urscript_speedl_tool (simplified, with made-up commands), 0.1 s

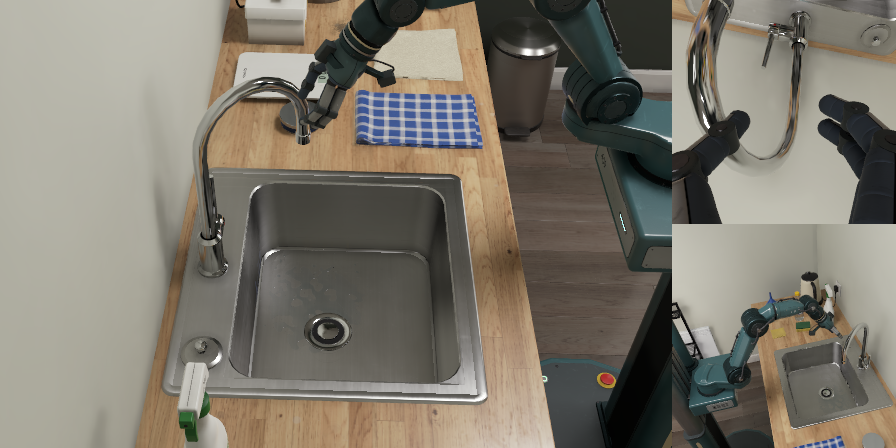R -29 789 1058, -55 84 0, 18 12 -98, 47, tips 0 -31 122, 10 30 123, -10 30 123. Camera 2031, 1 70 71, 100 -2 0

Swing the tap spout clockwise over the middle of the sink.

speedl(in_tool([-0.007, -0.123, -0.063, -0.18, -0.03, -0.46]), a=5)
rq_move(143)
set_thumb([0.000, 0.000, 0.000])
set_index([0.000, 0.000, 0.000])
set_middle([0.000, 0.000, 0.000])
